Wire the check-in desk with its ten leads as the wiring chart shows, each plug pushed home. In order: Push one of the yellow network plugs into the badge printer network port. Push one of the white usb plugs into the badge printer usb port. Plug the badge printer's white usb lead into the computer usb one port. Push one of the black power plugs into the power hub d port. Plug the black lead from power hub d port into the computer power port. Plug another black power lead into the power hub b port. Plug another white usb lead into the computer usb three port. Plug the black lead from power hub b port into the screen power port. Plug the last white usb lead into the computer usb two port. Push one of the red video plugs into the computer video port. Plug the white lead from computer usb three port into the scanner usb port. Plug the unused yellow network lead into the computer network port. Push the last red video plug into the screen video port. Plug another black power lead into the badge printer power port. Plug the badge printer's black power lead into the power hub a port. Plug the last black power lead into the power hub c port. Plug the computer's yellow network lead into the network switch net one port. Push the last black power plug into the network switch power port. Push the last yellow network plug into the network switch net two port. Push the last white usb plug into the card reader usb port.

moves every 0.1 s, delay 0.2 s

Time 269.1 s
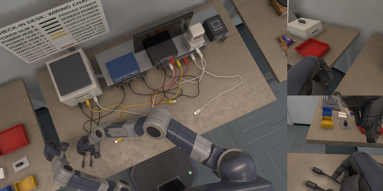C579 R429797229502588453400500495011t515528625i515565626m506543574r490540566l479539560e514705263 L398780245510588546598501478013t517473607i517433608m506457574r490459566l479461560e473784187

R502499500
L502499500
hold
hold
R502499498
R503501492
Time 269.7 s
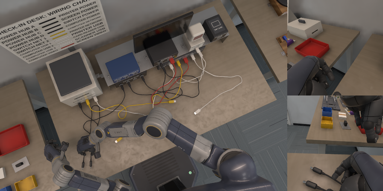C579 R429797229502588453400500495011t515528625i515565626m506543574r490540566l479539560e514705263 L398780245510588546598501478013t517473607i517433608m506457574r490459566l479461560e473784187

R504504485500501500500e500505501
R504506480e500508501
R504507480500501500500e500507499
R504513484500501500500e498510496
R503516491
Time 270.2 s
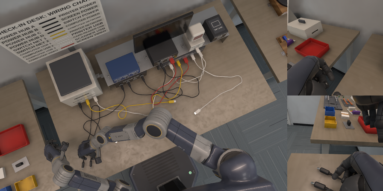C579 R430800221502588453400500497011t515528625i515565626m506543574r490540566l479539560e514707263 L398781245510588546598501478013t517473607i517433608m506457574r490459566l479461560e473784187

R502514495
R501508498
hold
R502502500
Rt499506500i500495500
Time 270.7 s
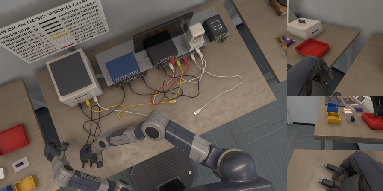C579 R431805219501588453400500497011t516528625i515565626m506543574r490540566l479539560e513711261 L398780245510588546598501478013t517473607i517433608m506457574r490459566l479461560e473784187

Rt499507500
R502502499i501494500
Rt499508499i501494500
Rt499508499i501494500
Rt498507499i500494500
Rt499509497i501492497r500500499l500500499
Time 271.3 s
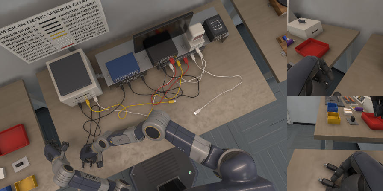C579 R431805219502588453400500497002t517533625i516558626m506543574r490540566l479539560e513711261 L398780245510588546598501478013t517473607i517433608m506457574r490459566l479461560e473784187

Rt500522491i503480491m500500497r500500497l501500498
Rt502534484i506470483l501500497
Rt503535482i507467481m500500497r500500497
Rt503535483i507467481m500500497r500500497l501500497
Rm500500497r500500497
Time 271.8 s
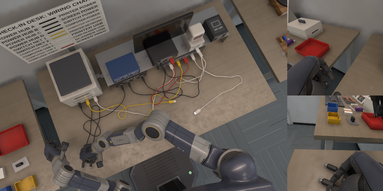C579 R431805219501588453400500497000t517536625i516556626m507544572r490540564l479539557e513712261 L398780245510588546598501478013t517473607i517433608m506457574r490459566l479461560e473784187

Rm500500497r500500497l500500498
R502501500500500500500m500500497r500500497l500500498
hold
Rt502527488i505474487m500500498l500500499
R503502500t500510497i501491497m500500501r500500501
R504503500500501500500t500499500i500501500l500500501
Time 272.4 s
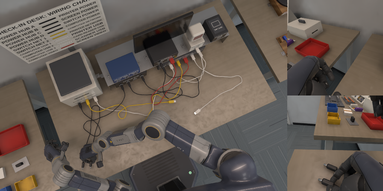C579 R431805219501588453400500497000t517536625i516556626m507544566r491540559l479539553e513712262 L398780245510588546598501478013t517473607i517433608m506457574r490459566l479461560e473784187

R504504500t500498500i500502500
R504504500t500497500i500503500
Rt499496500i499504500
R504503499t497506498i500495498m500500506r499500506l500500505
Rt499520493i503482493m500500504r499501504l500500503
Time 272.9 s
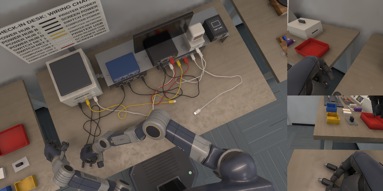C579 R431805219500588453400499499003t518533624i516558625m507544568r491540560l479539554e514712262 L398780245510588546598501478013t517473607i517433608m506457574r490459566l479461560e473784187

Rt502531487i506470486m500500499r500501500l500501500
Rt502534484i506468482l501501497
Rr500500497
Rm500500497r500500497l501501498
Ri506469483m500500497l500500498
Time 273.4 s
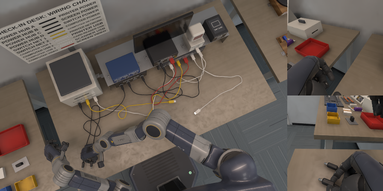C579 R432806219500588453400500499000t517536624i516556625m507544569r490541561l479540555e514712262 L398780245510588546598501478013t517473607i517433608m506457574r490459566l479461560e473784187

Rm500500497r500501497l500500498
Rm500500497l500500498
R502502500
R502496500m500501498r499501498l500501499
R503487500
R507470504t503529487i506471485m500501499l500501499
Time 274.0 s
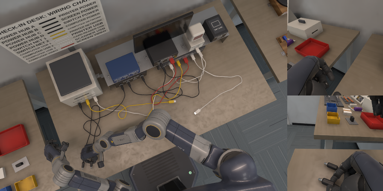C579 R432805219501588453400500498000t517536624i516557625m507544564r490542558l479540552e514711263 L398780245510588546598501478013t517473607i517433608m506457574r490459566l479461560e473784187

R515459511t502522491i504478490m500501499r500501498l500501499
R528468521t501516494i503483493
R538484529t502520492i504480491r500501499
R543493533t502523490i505476489
R543496533t502526488i505473487
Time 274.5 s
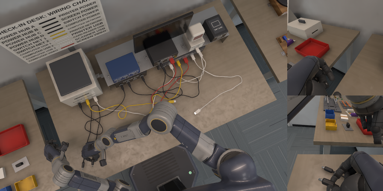C579 R441791225500588453400500499000t517536624i516557625m507546563r490543555l478542551e523695273 L398780245510588546598501478013t517473607i517433608m506457574r490459566l479461560e473784187

R543497533t503529487i506470485
R544497532t503532484i507468482
R544497532500502500500
R542497532500507500500
R540497529500517499500
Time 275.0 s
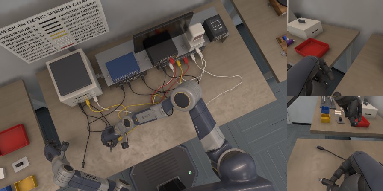C579 R464789244500588453400500499000t517536624i516557625m507546562r490543555l478542550e546692290 L398780245510588546598501478013t517473607i517433608m506457574r490459566l479461560e473784187

R538497525500526499500
R535498522500531500500
R532498520500533500500e542509509
R530498518500533500500e535510506
R527499516500533500500
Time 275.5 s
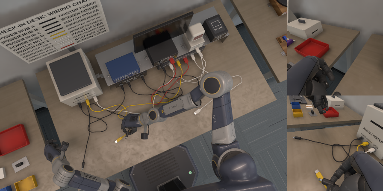C579 R484788259480588457409500542000t517537624i516557625m507546562r490543555l478542550e573693298 L398780245510588546598501478013t517473607i517433608m506457574r490459566l479461560e473784187

R525499515500534500500e528529505
R525499515500534500500e523535503
R523500516500534500500e518544500
R520501517500534500500e510547498
R515503518500534499500e501550496
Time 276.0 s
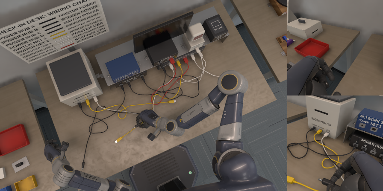C579 R498787270458588478453500588000t517537624i516557625m507546562r490543555l478542550e588709300 L398780245510588546598501478013t517473607i517433608m506457574r490459566l479461560e473784187

R509504520501534499500e489549494
R503506522501534500500e478539494
R499507524500535500500e471532493
R495508524500535500500e468529492
R494509524500534500500e467526490
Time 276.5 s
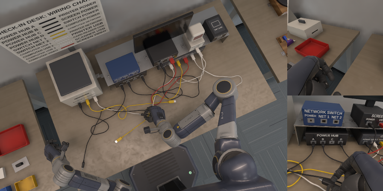C579 R504788283453588508516500599000t517537624i516557625m507546562r490543555l478542550e582732297 L398780245509588546598501478013t517473607i517433608m506457574r490459566l479461560e473784187

R493509526501534500500e468522489
R492508528501533500500t502525489i505474487e469518488
R492509530500532500500t501517494i503482492m500500499e469513488
R491511533500531500500t501516494i503483493e469508489
R488515537500525500500t502520493i504479491e470504490
